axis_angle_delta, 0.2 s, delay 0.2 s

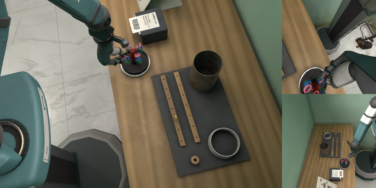R 385 290 133, 55 20 -81, -76 -30 -58, 0, tips 15 41 124, 24 51 125, 6 53 126. Base. Camera 418 -187 945, 1 36 -93, 97 -22 -8

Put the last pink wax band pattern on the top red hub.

position: 0.2 0.9 -0.5; rotation: -0.18 0.22 0.96 7.1; thumb: 0.1 0.7 -0.2; index: -0.1 -0.3 -0.1; middle: 0.0 -0.4 -0.2
base: 0.0 0.0 0.0
